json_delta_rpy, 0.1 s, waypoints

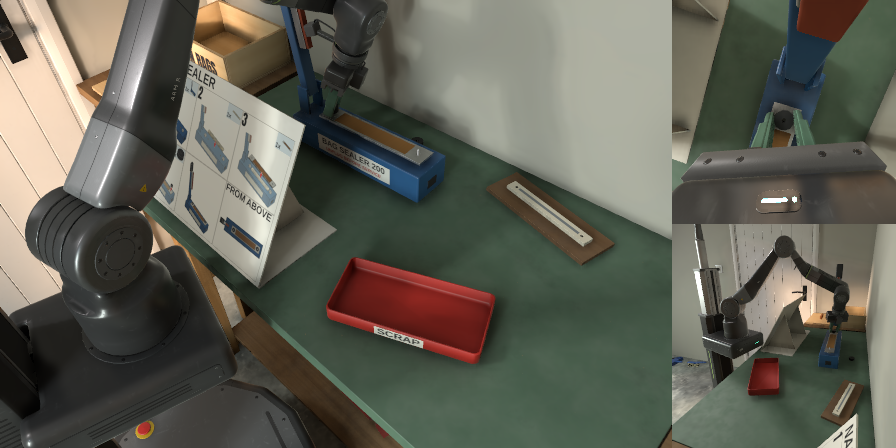R 572 286 103, -22 26 -94, 78 63 0, 27. Base. Camera 144 -604 736, 29 64 -71, 87 -48 -7

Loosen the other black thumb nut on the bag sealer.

{"arm": {"position": {"x": -0.2, "y": 0.4, "z": -0.3}, "rotation": {"roll": 0.0, "pitch": -0.4, "yaw": -5.0}, "grip": 0.34}, "base": {"forward": -0.3, "left": 0.2, "turn_left": 0.0}}
